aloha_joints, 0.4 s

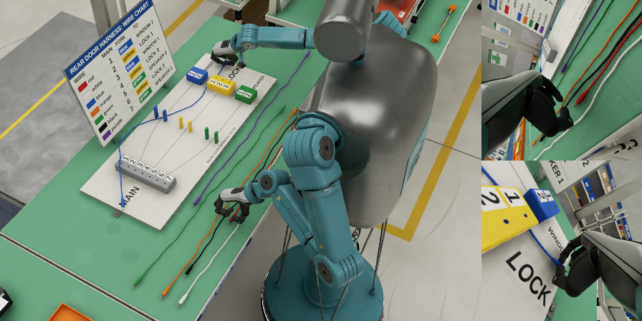R joints 44 31 -43 65 20 -49 18, 619 -347 16, 8 -28 -96, 99 11 5, 0, tips 17 36 106, 21 55 108, 7 44 68. L joints -31 19 -21 140 -33 -75 25, 256 255 32, 3 36 -93, -100 -3 -4, 6, tips 18 -32 106, 18 -62 108, 6 -44 74. Torso joints 392. Base. Camera -252 1070 1443, 32 -56 -77, -87 -49 -1
[-0.548, 0.335, -0.369, 2.450, -0.580, -1.307, 0.436, 0.07, 0.018, -0.032, 0.106, 0.018, -0.062, 0.108, 0.006, -0.044, 0.074, 0.764, 0.549, -0.746, 1.127, 0.347, -0.854, 0.306, 0.00, 0.017, 0.036, 0.106, 0.021, 0.055, 0.108, 0.007, 0.044, 0.068, 0.392, 0.000, 0.000, 0.000]

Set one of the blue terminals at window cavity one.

[-0.548, 0.335, -0.369, 2.450, -0.581, -1.307, 0.436, 0.07, 0.018, -0.031, 0.106, 0.018, -0.062, 0.108, 0.006, -0.044, 0.074, 0.744, 0.516, -0.670, 1.183, 0.275, -0.852, 0.472, 0.00, 0.019, 0.046, 0.101, 0.021, 0.044, 0.101, 0.007, 0.044, 0.064, 0.392, 0.000, 0.000, 0.000]
